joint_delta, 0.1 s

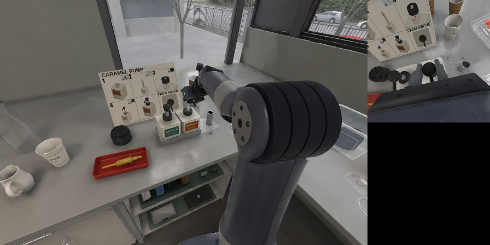R joints 4 20 80 20 38 -30, 636 6 213, 69 16 -71, 24 -97 1, 32. Torso joints 454. Base. Head -10 40. Camera 25 139 590, 75 -13 -64, -17 -98 0

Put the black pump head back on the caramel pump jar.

R492511486495499516468 B500500500
